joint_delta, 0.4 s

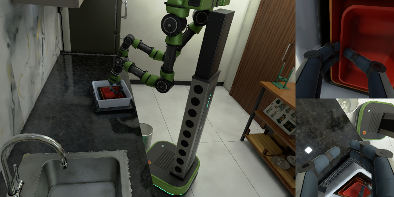R joints -25 22 91 -8 -83 -166, 570 2 997, -17 -3 -98, -97 -17 17, 18, tips 0 -18 145, 12 17 146, -12 17 147. L joints 5 -6 112 -19 -87 -135, 428 261 910, -14 -19 -97, 60 76 -24, 0, tips 0 6 144, 12 -9 147, -12 -9 147. Torso joints 727. Base. Camera -448 1401 1709, 41 -76 -50, -84 -53 11

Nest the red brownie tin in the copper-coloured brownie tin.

R500500500500500500501t500501500i500500500m500500500 L501500500501500499507t500505500i500495499m500496500 B500500500
